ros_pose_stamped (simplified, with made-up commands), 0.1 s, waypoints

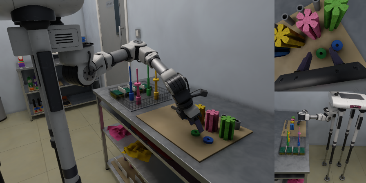R 634 -254 50, 44 -12 -89, -26 -97 0, 58. Base. Camera 66 -739 471, 47 81 -33, 85 -52 -5
pose: {position: {x: 0.6336, y: -0.2536, z: 0.0505}, orientation: {x: 0.964, y: -0.128, z: 0.230, w: 0.030}}
gripper: {position: 0.0576}
base: {forward: 0.0000, left: 0.0000, turn_left: 0.000}

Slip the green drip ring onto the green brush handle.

pose: {position: {x: 0.6337, y: -0.2535, z: 0.0325}, orientation: {x: 0.963, y: -0.132, z: 0.232, w: 0.032}}
base: {forward: -0.0002, left: 0.0001, turn_left: 0.000}
